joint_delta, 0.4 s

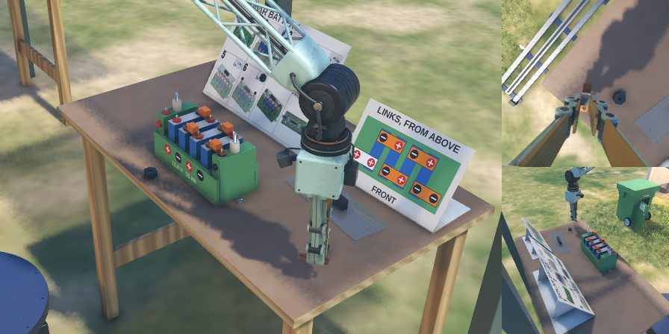R joints 65 70 54 0 55 -10, 476 -948 879, 1 -2 -100, 82 58 -1, 16. Torso joints 231. Base. Camera -320 -1713 1787, 53 65 -55, 79 -61 3

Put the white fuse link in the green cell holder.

R477404676497428592484 B500500500
